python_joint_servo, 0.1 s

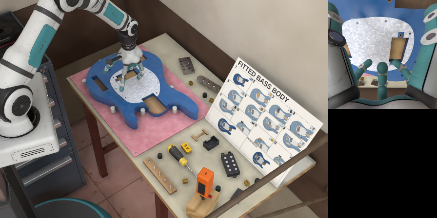R joints -36 48 94 0 37 -17, 520 337 99, 1 0 -100, 60 80 1, 101, tips 0 -118 129, 110 -35 131, 21 30 147, 13 -17 96, -34 -11 147. Torso joints 782. Base. Camera 232 -989 1354, 21 64 -74, 94 -33 -2
arm.servo_j([-0.630, 0.836, 1.648, 0.003, 0.648, -0.301])
arm.gripper.move(0.101)
arm.move_thumb(0.000, -0.118, 0.129)
arm.move_index(0.110, -0.035, 0.131)
arm.move_middle(0.021, 0.030, 0.147)
arm.move_ring(0.013, -0.017, 0.096)
arm.move_little(-0.034, -0.011, 0.147)
torso.move(0.782)
base.move(0.000, 0.000, 0.000)

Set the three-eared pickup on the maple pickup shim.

arm.servo_j([-0.543, 0.804, 1.677, -0.006, 0.659, -0.398])
arm.gripper.move(0.102)
arm.move_index(0.112, -0.036, 0.129)
arm.move_middle(0.021, 0.029, 0.147)
arm.move_ring(0.013, -0.017, 0.095)
arm.move_little(-0.035, -0.012, 0.147)
